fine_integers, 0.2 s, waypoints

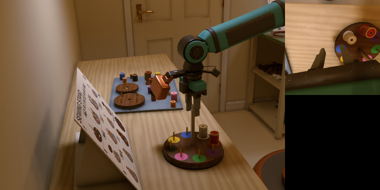R 593 -177 101, -1 1 -100, 14 99 1, 42. Camera 1229 634 601, -44 -81 -39, -87 50 -6
59287,-17705,10056,-2137,-31286,-108,4187

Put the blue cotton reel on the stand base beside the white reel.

58817,-24510,10725,-2118,-31283,-80,4187
